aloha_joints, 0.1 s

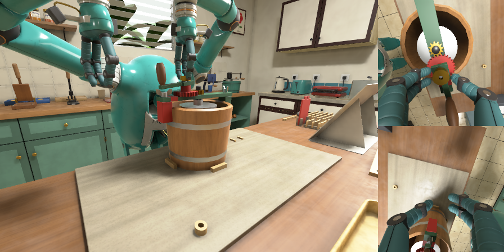R joints 131 93 -73 107 -64 109 33, 429 -313 286, -1 -1 -100, -96 -27 2, 29, tips 0 -24 145, 12 22 146, -12 22 146. L joints 156 33 -94 78 -48 89 57, 432 -81 300, 0 -1 -100, 96 -29 0, 38, tips 0 28 146, 12 -27 146, -12 -27 147. Torso joints 385. Base. Camera 889 -399 296, -78 56 -28, 59 81 0
[2.725, 0.573, -1.644, 1.366, -0.835, 1.552, 0.995, 0.30, 0.000, 0.028, 0.146, 0.012, -0.027, 0.146, -0.012, -0.027, 0.147, 2.278, 1.617, -1.272, 1.870, -1.109, 1.899, 0.573, 0.23, 0.000, -0.024, 0.145, 0.012, 0.022, 0.146, -0.012, 0.022, 0.146, 0.385, 0.000, 0.000, 0.000]

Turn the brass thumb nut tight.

[2.725, 0.572, -1.645, 1.363, -0.833, 1.554, 1.473, 0.30, 0.000, 0.028, 0.145, 0.012, -0.026, 0.146, -0.012, -0.026, 0.147, 2.277, 1.617, -1.273, 1.870, -1.109, 1.898, 0.573, 0.23, 0.000, -0.025, 0.146, 0.012, 0.022, 0.146, -0.012, 0.022, 0.146, 0.386, 0.000, 0.000, 0.000]
